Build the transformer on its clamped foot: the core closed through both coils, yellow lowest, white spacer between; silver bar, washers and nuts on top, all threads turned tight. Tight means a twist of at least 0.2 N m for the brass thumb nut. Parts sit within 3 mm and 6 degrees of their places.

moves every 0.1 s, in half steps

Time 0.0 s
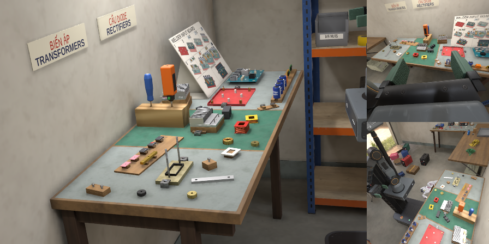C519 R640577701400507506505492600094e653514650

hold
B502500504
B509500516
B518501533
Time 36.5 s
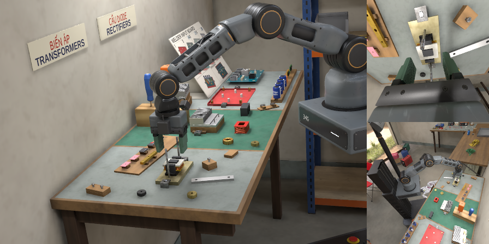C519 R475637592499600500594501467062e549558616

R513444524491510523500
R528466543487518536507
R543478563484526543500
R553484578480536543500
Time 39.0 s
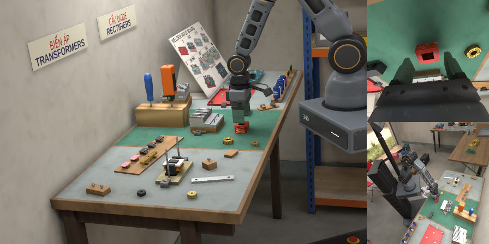C519 R533648667497600501466500406069e577526652

R498514500499500496500
R498530500497500494500
R498538500
R500534500
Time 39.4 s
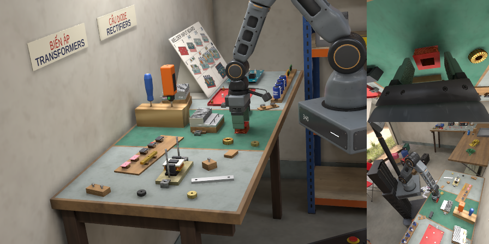C519 R533654667500600500466500406069e572529654

R500528498
R500522500
R500512500
hold
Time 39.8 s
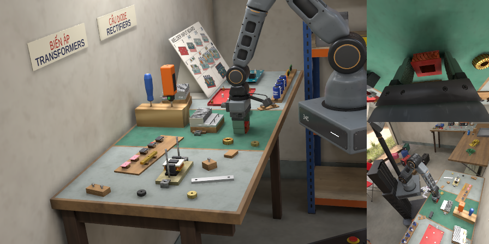C519 R533657667500600500466500406069e569532655

hold
R500500500500500500476
hold
hold
hold
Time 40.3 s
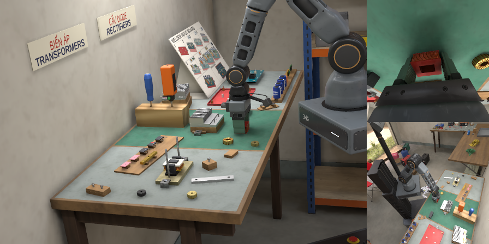C519 R533658667500600500466500406053e569532655

hold
hold
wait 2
R500476500500498502490
R498448498503494506500
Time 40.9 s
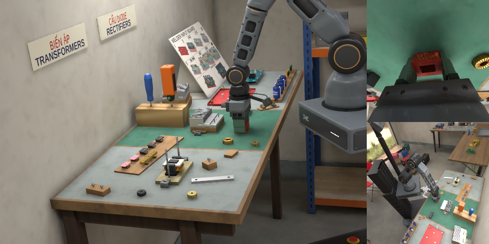C519 R533657667500600500467500406052e570531654

R491418493506484517500
R482402484510474529500
R465400466513466539500
R453410448516460542500
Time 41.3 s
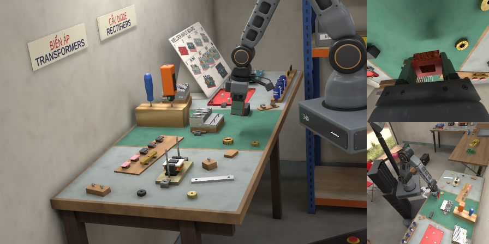C519 R530640665484599505480501402052e587520647

R440428431513454533500
R434444418511450521500
R427462409510448511500
R427474405511446507500
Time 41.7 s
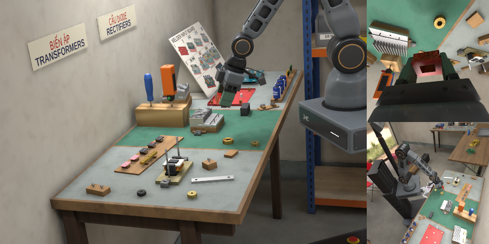C519 R515625647461592503517511402052e593518641

R426482403511446505500
R426488401513444504500
R426494401513444504500
R426498403513446506500
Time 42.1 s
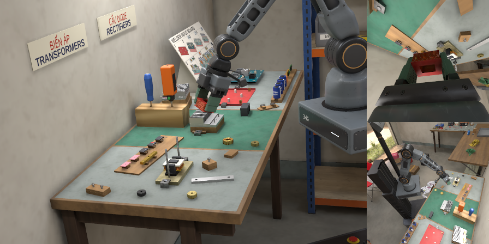C519 R500622627459591496553521418052e584521636

R428500403513448504500
R428504403514450500500
R430512405516454486500
R433520408516458472500
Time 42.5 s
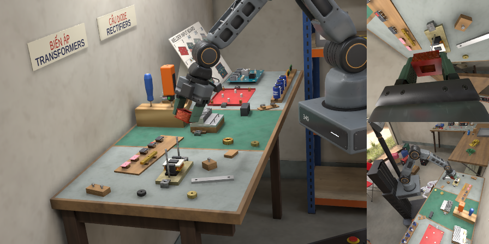C519 R485622607463593491579526445052e571529628

R445528421517466459500
R457534433518472455500
R474548457515480462500
R487564478509488475500
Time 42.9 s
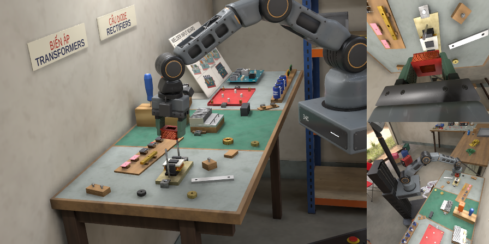C519 R475630593494600498594505465052e554550618

R497568494504496487500
R500562500
R500546500
R500530502500500500500
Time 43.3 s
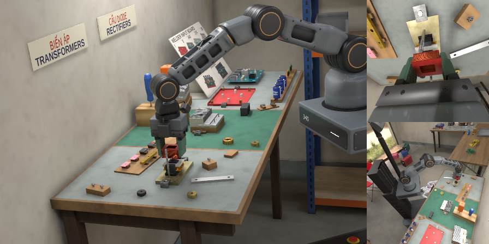C519 R475643592500600500594500467052e549559616

R500514502
hold
R500500500
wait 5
R500502500
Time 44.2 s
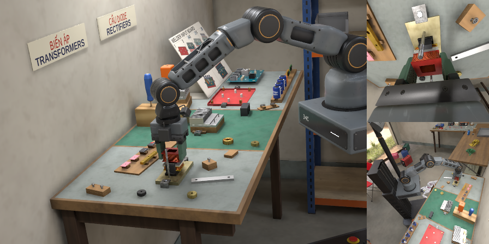C519 R475645592500600500595500467052e548560616

R500506500
R500508500
R500506500
R500504500
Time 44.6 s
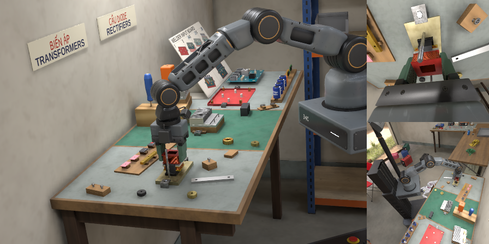C519 R475646592500600500595500467052e548561616

R500504500
R500504500
R500506500
hold
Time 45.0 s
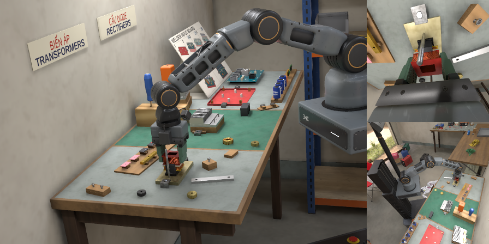C519 R475647592500600500595500467052e548562616

hold
R500500500500500500510
R500500500500500500509
hold
hold
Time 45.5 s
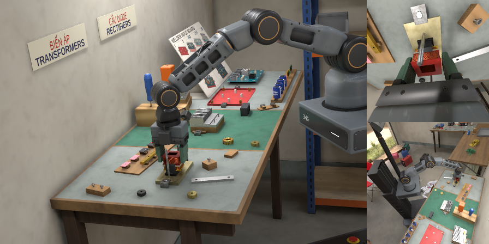C519 R475647592500600500595500467061e548562616

hold
hold
R500494500
R500472500
R500446502
